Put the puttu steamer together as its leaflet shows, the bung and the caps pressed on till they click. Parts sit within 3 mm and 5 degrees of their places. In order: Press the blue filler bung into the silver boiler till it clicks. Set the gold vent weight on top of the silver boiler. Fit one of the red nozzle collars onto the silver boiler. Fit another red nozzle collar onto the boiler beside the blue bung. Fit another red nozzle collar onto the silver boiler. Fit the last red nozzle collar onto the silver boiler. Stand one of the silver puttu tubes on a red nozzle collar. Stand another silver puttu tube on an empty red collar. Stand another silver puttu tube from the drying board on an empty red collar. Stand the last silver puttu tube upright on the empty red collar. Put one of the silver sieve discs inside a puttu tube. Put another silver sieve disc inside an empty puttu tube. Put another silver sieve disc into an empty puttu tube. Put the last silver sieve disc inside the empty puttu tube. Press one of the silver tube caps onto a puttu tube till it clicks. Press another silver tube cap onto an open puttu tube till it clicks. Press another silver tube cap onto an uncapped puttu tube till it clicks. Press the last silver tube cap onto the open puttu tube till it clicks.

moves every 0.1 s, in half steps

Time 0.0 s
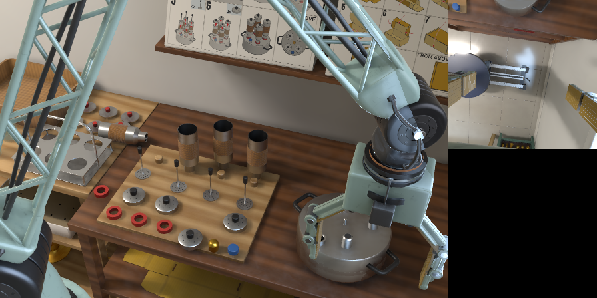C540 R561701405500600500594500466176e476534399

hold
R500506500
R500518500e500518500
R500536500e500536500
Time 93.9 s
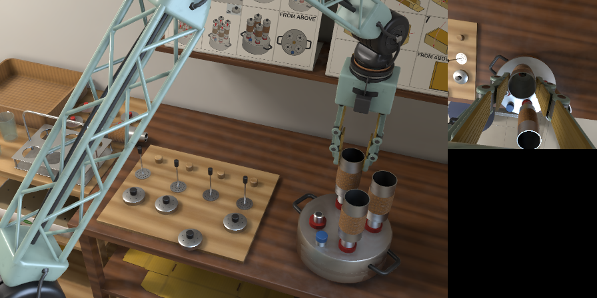C540 R574723504498600500594502466055e493574449

hold
hold
hold
R500500500500500500512
hold
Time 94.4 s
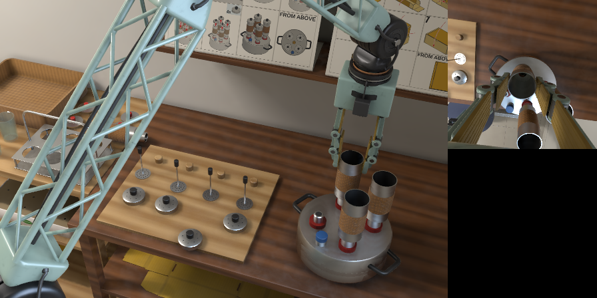C540 R574724503499600500594501466055e493575449

hold
hold
hold
hold
R500492500
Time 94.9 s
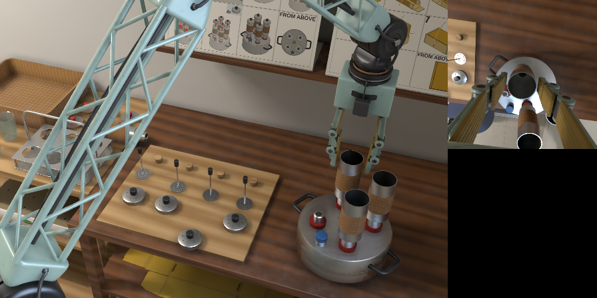C540 R574724503499600500594501466067e493575449

R500476500
R499454502
R499436502
R485438505498496499500
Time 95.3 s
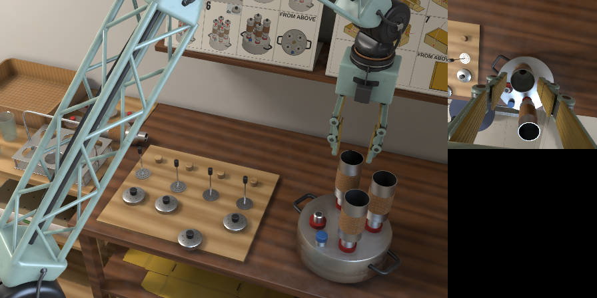C540 R574715504499600500594501466067e490572447

R462456513495490497500
R434480522491484495500
R411502529490478494500
R397514535488472493500
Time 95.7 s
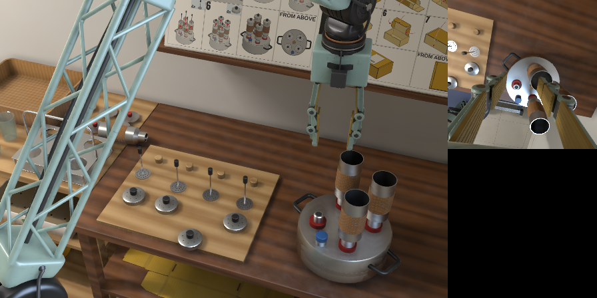C540 R562710507503600496597496476067e479566448

R393520537488472493500
R396524536488472493503
R397526535487472495500
R397528537487472495500
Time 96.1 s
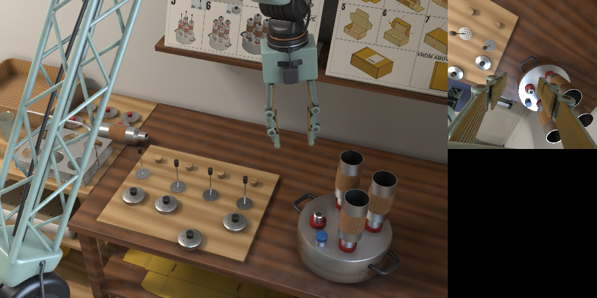C540 R537715516512598487599487500070e465562455

R397528542489474496500
R401530547490474494500
R404530553489472496500
R407530557489472496500
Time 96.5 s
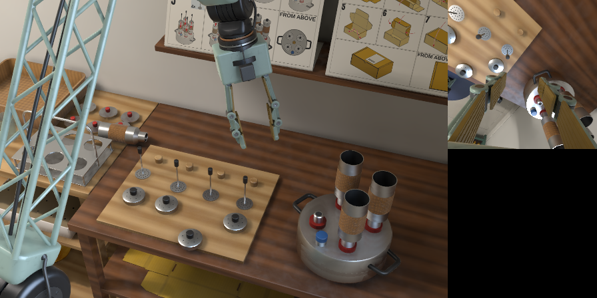C540 R517722526522596482596482521070e454562464

R410530563490472494500
R412530564490472494500
R413530565489472496500
R413530565489472496500
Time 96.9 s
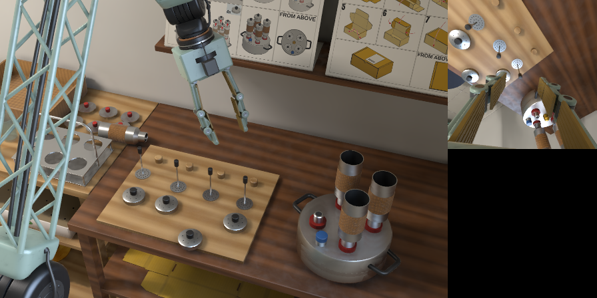C540 R500727538530593479590480540070e443566476

R414530568490474494500
R412530567490474494500
R414530568491472495500
R415530566491472495500
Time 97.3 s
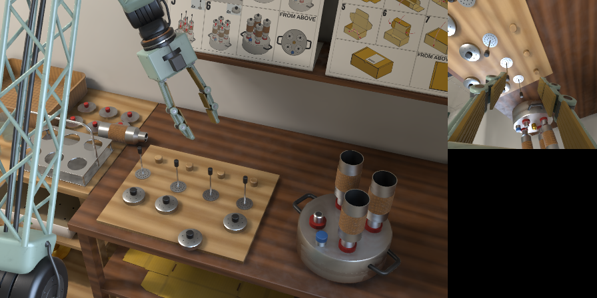C540 R480734553540589479577480560070e431573490

R413530565490472494500
R412532567490472494500
R412530567491472492500
R414530568492472493500
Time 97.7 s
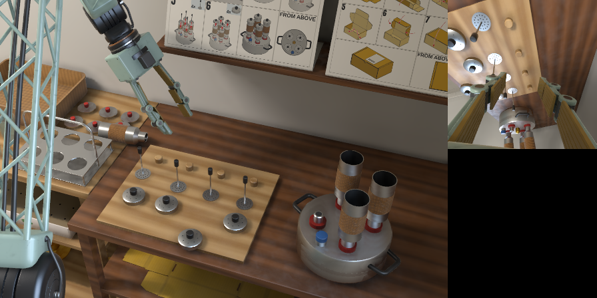C540 R461740567550584480562481576070e417581502

R414530568492472493500
R415530566490472494500
R412530567490472494500
R414532568491472492500
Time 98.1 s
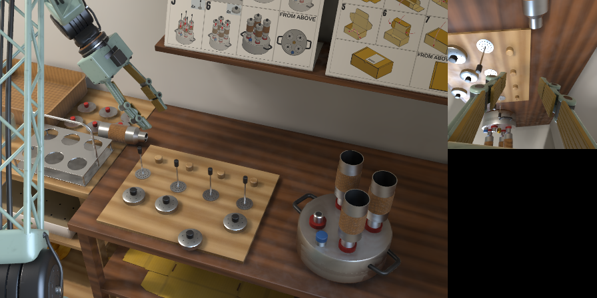C540 R443746581558580484545486588070e402592513

R415532566491470492500
R421538560491470492500
R430540552492474493500
R448542542496482495500
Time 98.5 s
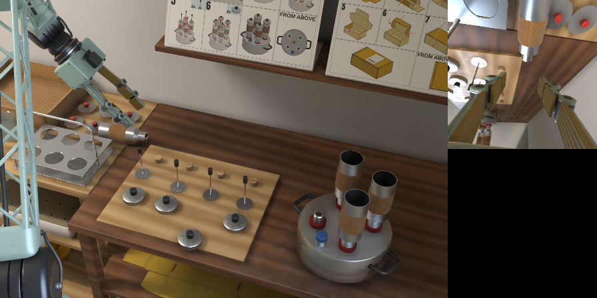C540 R428753592564576489528490595070e388604521

R469538526
R487528511502496501500
R497512505
hold
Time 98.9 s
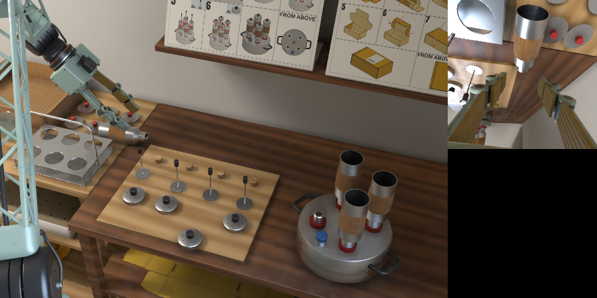C540 R424759596566575491524491597070e384609525

hold
hold
hold
R503516499
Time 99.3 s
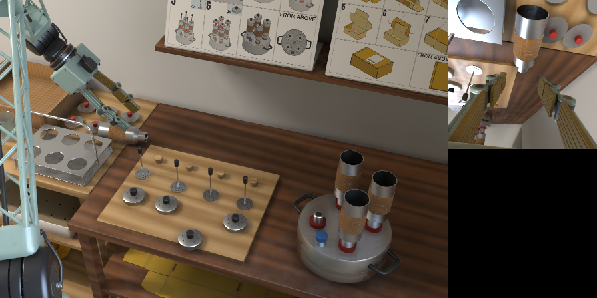C540 R424759596565575491524490597070e384609525

R504530500
R503546502
R502552504
R501556505
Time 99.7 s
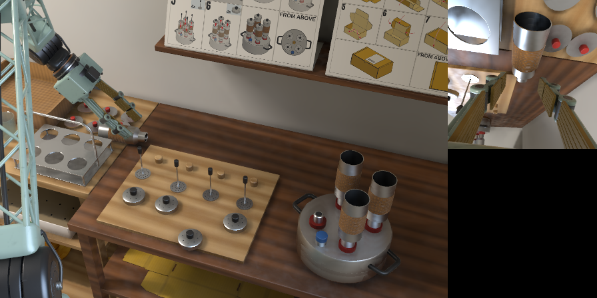C540 R425769596565575491525491596070e384614528

R501554505
R500540504502500501500
R499526502
R500512500
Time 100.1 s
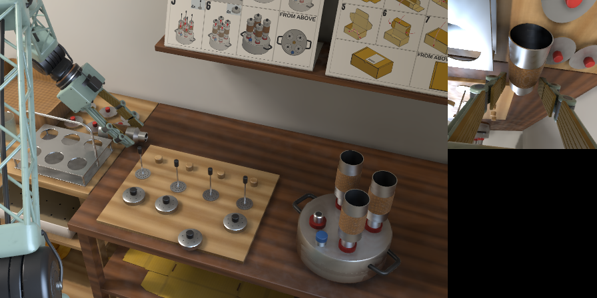C540 R425776597565575491525490596070e383621532

hold
hold
R500498500499500502472
hold
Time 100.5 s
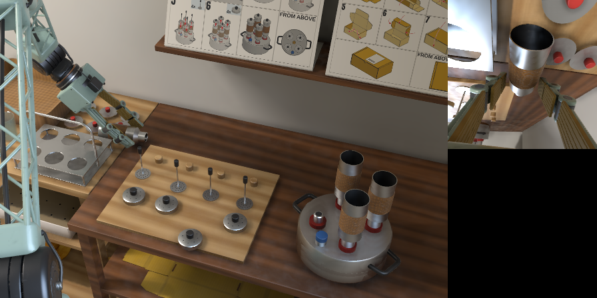C540 R425776597565575491525491596070e383621532

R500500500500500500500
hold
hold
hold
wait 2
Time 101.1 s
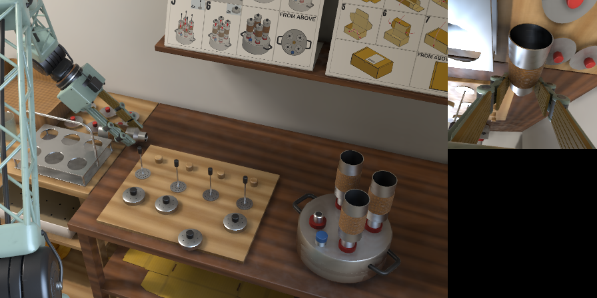C540 R425776597565575491525491596055e383621532

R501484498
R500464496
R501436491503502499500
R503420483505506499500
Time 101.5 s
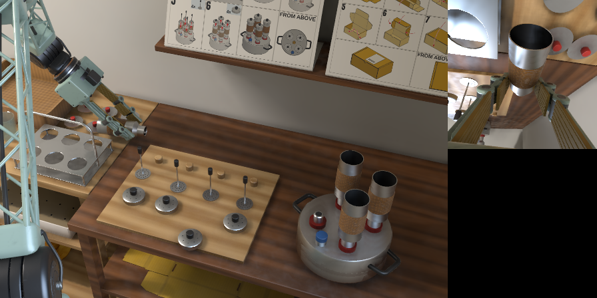C540 R425767596565575492525489596055e384615529

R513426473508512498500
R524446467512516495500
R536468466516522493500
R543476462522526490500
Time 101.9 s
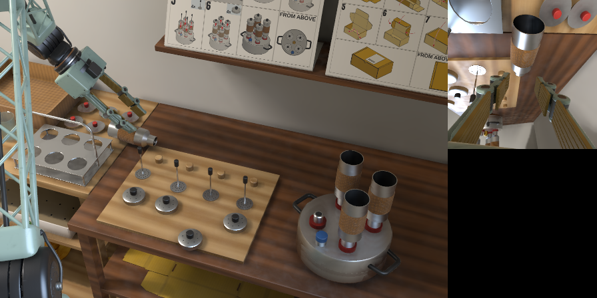C540 R431757589566574492536477590056e387604522

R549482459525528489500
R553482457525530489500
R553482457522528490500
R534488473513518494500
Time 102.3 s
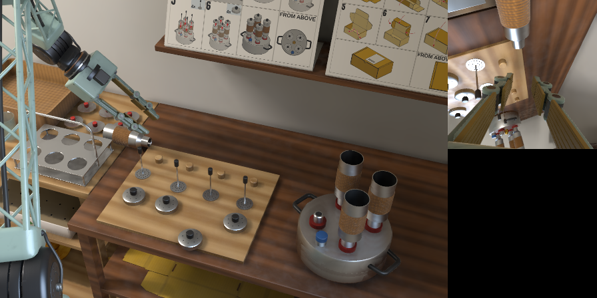C540 R442753580570571492551459576042e392599518

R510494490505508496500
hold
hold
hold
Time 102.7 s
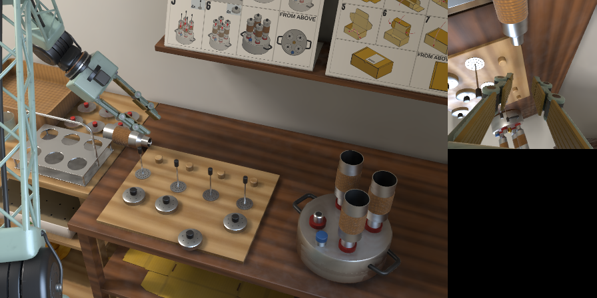C540 R442753580570571491551458575042e392598518

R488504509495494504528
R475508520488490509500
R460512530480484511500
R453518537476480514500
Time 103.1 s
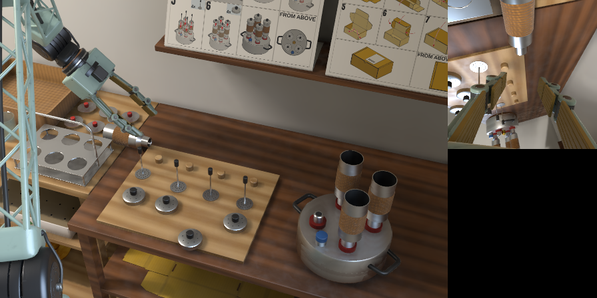C540 R437755583567573490548467581069e391600519

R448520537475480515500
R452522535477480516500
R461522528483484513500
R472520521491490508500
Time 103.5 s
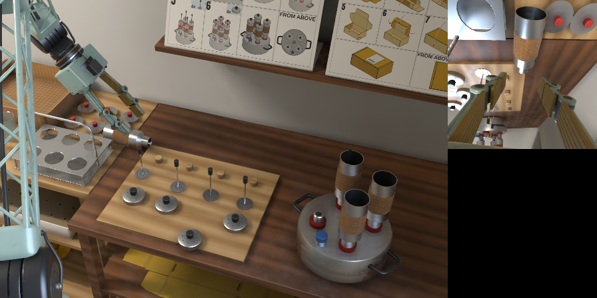C540 R426759591561578485538487592070e388606523

R486514513495494504500
R495506504
hold
hold
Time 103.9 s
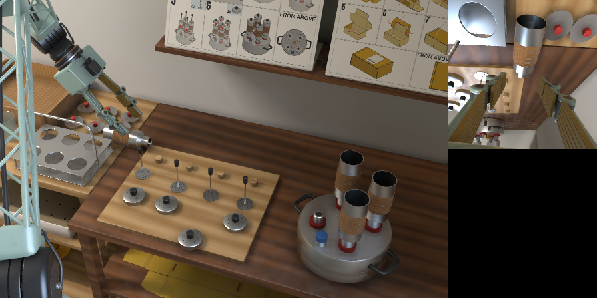C540 R425761592561578485537489592070e387608525

hold
hold
R502512501
R501528503
R501544505
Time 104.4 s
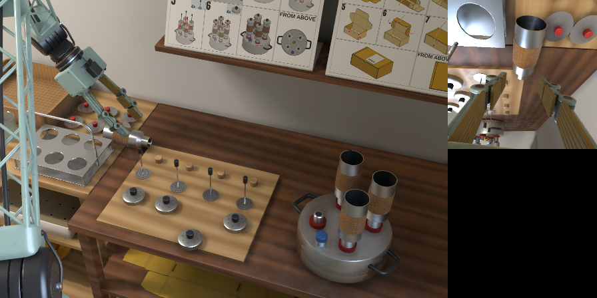C540 R425762592560578486537489592070e387610526

R501550505
R501552505
R501552505
R502540504
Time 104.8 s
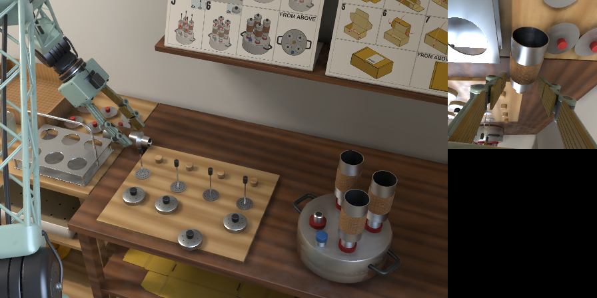C540 R426774593561578485537489592070e387618531

R501526503
R500512500502500501500
hold
hold
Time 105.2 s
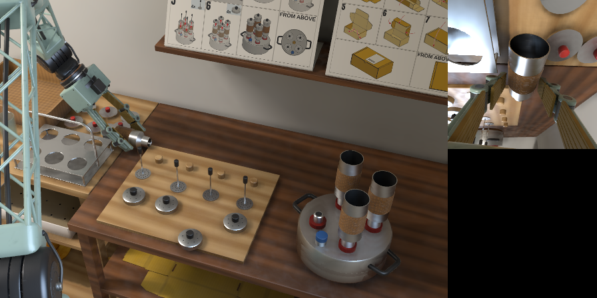C540 R426777594561578485537489592070e387620532

R500498500500500500472
hold
hold
hold
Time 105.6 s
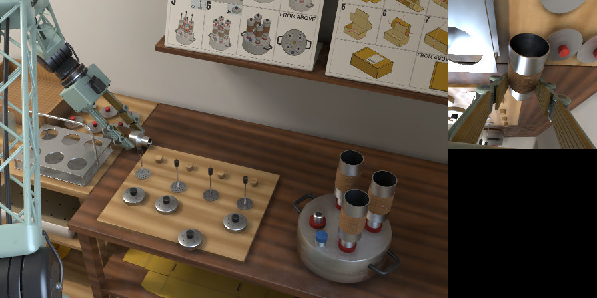C540 R426777594561578485537489592055e387620532

hold
hold
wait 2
R500488500
R499474497
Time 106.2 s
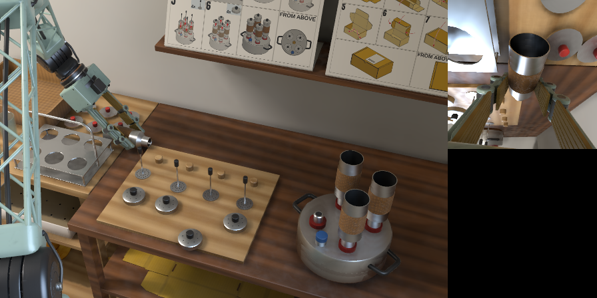C540 R426777594561578485537489592055e387620532

R498460496
R498456496
R498460496500500500500
R498466496
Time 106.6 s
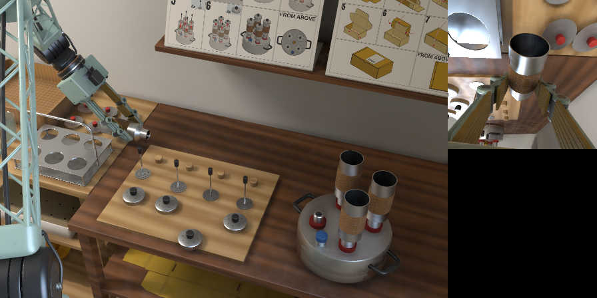C540 R425768593560578486537488592055e387613528

R498482499
hold
R500500500
hold
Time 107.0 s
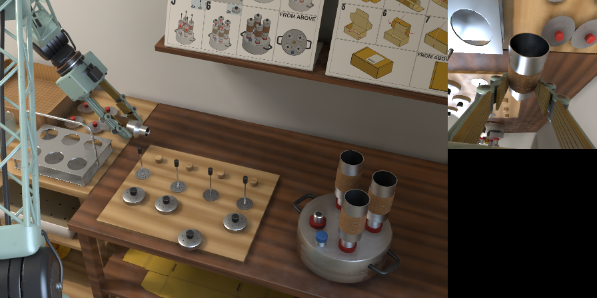C540 R425766593560578485537489592055e387612527

R501496498
R508486493503504499500
R519474483508508498500
R532464472515516495500
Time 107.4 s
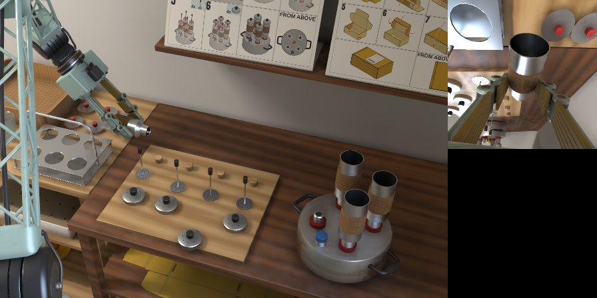C540 R427764591561578486539486591055e388609525

R544462463518522492500
R551468460520526489500
R551474456522528490500
R551480456523528488500
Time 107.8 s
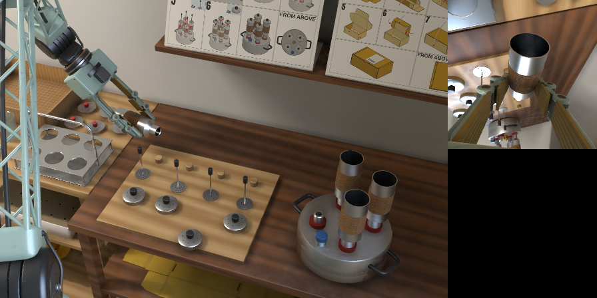C540 R437757583563576488553469579055e393600520

R553480457523528488500
R552480458523530488500
R553480457523530488500
R555480458523528488500
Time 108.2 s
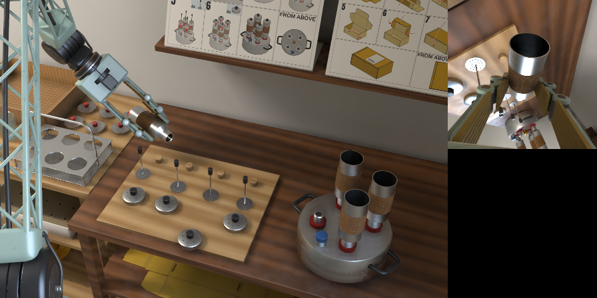C540 R448753574567574488564452560055e398595515

R553480457524528486500
R551480456524530486500
R553482457523530488500
R553482457523528488500
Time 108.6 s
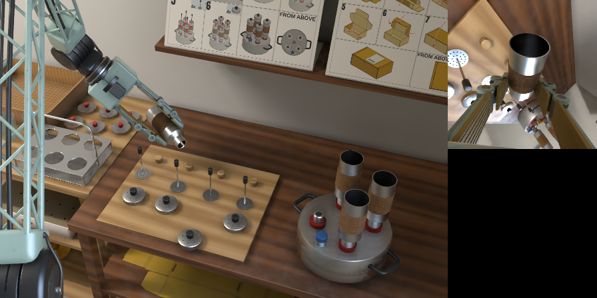C540 R460749565570570487569437535055e404591512

R553484457523528488500
R553484457523528488500
R553484457523528488500
R551484456523530488500
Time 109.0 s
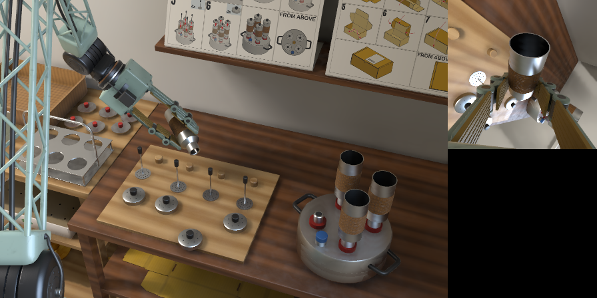C540 R471746556573567485569428509055e410587509

R552484458524528486500
R552486458524528486500
R553484457523528488500
R553486457523530488500
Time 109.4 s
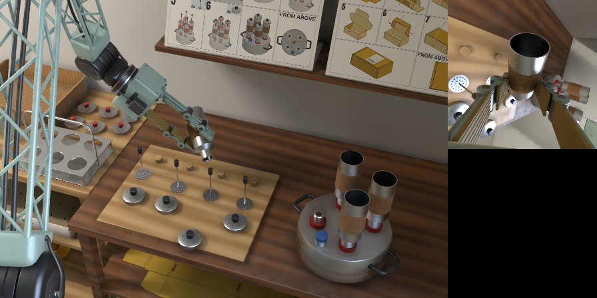C540 R482743547575564483561423481055e416585506

R552484454523530488500
R553486457524528486500
R553486457524528486500
R553490457525528489500
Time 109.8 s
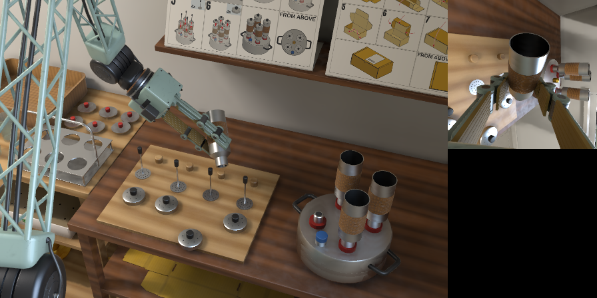C540 R492741539576562479550424459055e423583503

R551490456525528489500
R551490456523528488500
R552490458524528486500
R553490457524528486500
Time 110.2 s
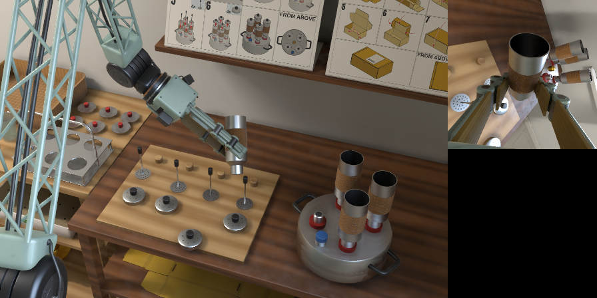C540 R505738528575560474531432434055e431581500

R553490457523528488500
R553490457523528488500
R550490457525528489500
R550492457526526487500
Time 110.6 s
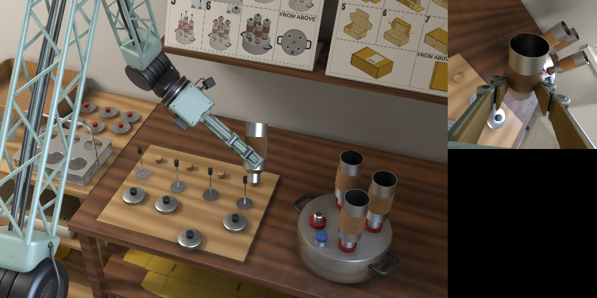C540 R516737520574560469511444418055e439580496

R551492456524528486500
R553494457524528486500
R553494457523528488500
R553494457523526488500
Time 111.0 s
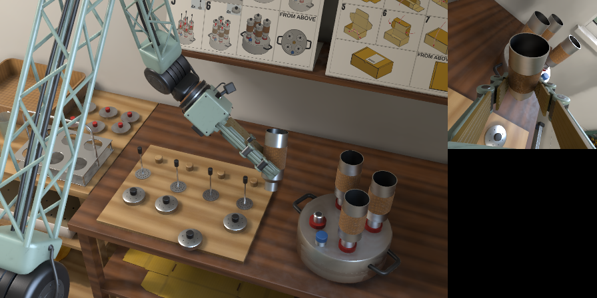C540 R526736511573559465491458410055e447579492

R553494457523528488500
R551494456526528487500
R551494456526528487500
R551494456524526486500
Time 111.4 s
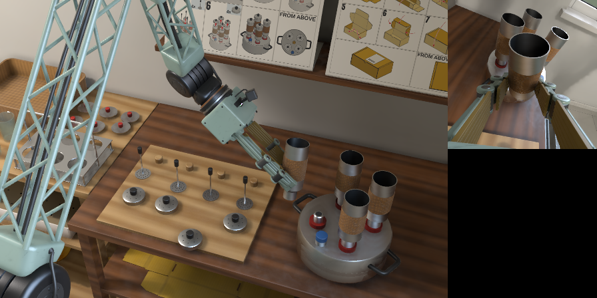C540 R538734501569561461467479408055e456578487

R552494458523526488500
R552498458523526488500
R548502461522524490500
R539512469514514492500
